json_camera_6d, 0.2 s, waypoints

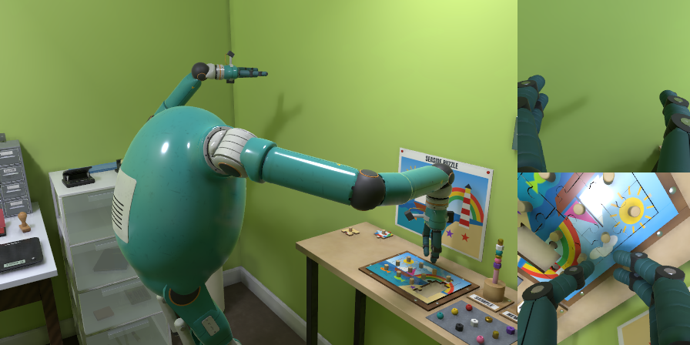R 496 234 1250, 3 96 28, 16 -28 94, 21, tips 0 -19 146, 12 19 147, -12 19 146. L 1 -398 1753, 97 -3 26, 26 25 -94, 126, tips 0 75 145, 12 -74 147, -12 -74 147. Base. Camera 650, -3 -96 -28
{"right": {"position": [0.496, 0.234, 1.250], "rotation": [-0.986, -0.020, 0.166, 0.165, -0.284, 0.945], "gripper": 0.021, "thumb": [0.000, -0.019, 0.146], "index": [0.012, 0.019, 0.147], "middle": [-0.012, 0.019, 0.146]}, "left": {"position": [0.001, -0.398, 1.753], "rotation": [0.031, -0.969, -0.246, 0.256, 0.245, -0.935], "gripper": 0.126, "thumb": [0.000, 0.075, 0.145], "index": [0.012, -0.074, 0.147], "middle": [-0.012, -0.074, 0.147]}, "base": [0.000, 0.000, 0.000]}

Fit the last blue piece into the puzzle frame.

{"right": {"position": [0.482, 0.221, 1.300], "rotation": [-0.988, -0.017, 0.153, 0.152, -0.284, 0.947], "gripper": 0.021, "thumb": [0.000, -0.020, 0.146], "index": [0.012, 0.018, 0.146], "middle": [-0.012, 0.018, 0.146]}, "left": {"position": [0.001, -0.398, 1.753], "rotation": [0.031, -0.969, -0.245, 0.256, 0.245, -0.935], "gripper": 0.126, "thumb": [0.000, 0.075, 0.145], "index": [0.012, -0.074, 0.147], "middle": [-0.012, -0.074, 0.147]}, "base": [0.000, 0.000, 0.000]}
